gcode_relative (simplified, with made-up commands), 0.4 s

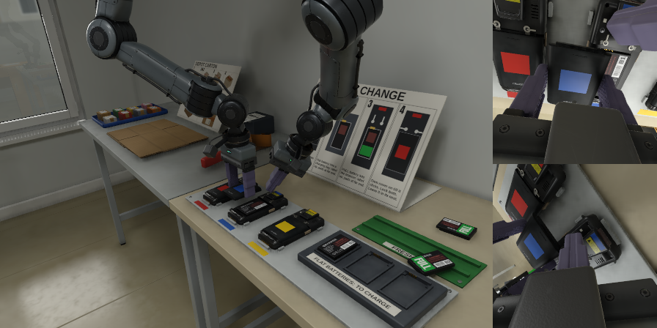R 233 60 51, -40 39 -83, 79 -30 -53, 0. L 158 85 56, 0 0 -100, 17 -98 0, 66. Base. Camera -158 -709 489, 36 85 -40, 90 -42 -8

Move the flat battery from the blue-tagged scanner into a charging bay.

T1 G91 G1 X-26.9 Y-8.1 Z6.6 A-10.8 B-10.0 C-23.3 S40.0
T2 G91 G1 X-7.4 Y68.4 Z1.0 A0.0 B0.0 C0.0 S56.0
